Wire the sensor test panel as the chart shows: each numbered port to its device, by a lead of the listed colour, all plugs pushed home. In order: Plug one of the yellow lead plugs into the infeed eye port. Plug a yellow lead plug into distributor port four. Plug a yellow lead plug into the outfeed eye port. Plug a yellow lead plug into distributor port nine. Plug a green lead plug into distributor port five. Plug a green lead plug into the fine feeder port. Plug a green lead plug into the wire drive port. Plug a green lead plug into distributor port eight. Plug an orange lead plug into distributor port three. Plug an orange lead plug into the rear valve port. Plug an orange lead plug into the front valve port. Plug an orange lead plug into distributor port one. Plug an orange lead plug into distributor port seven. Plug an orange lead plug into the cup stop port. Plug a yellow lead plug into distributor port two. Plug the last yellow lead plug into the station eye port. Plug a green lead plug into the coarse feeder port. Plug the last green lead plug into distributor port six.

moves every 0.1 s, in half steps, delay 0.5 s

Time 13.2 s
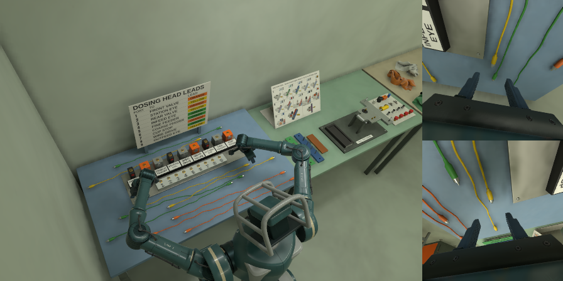C551 R580848499538591518457501590052e627783462 L424848422463591480546500411052e446787358

hold
R494508498 L498508499500502500500
R487518498502498501500 L496518499
R484530499 L496532499e501504506
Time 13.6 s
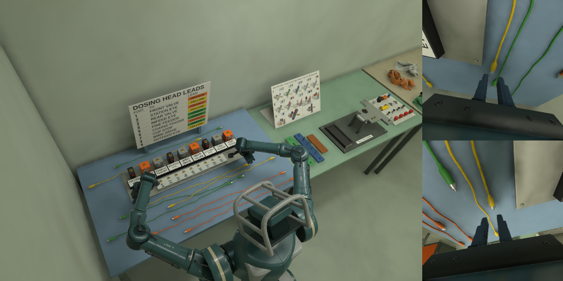C551 R580853499539591517458501591018e627785462 L424853422462591481546500411018e446789358

R487536498501496498500 L496538499e501506506
R491538499 L497536501500502500500e499512504
R496534499 L500530500
R500526500 L500522500
R500518500 L502516501
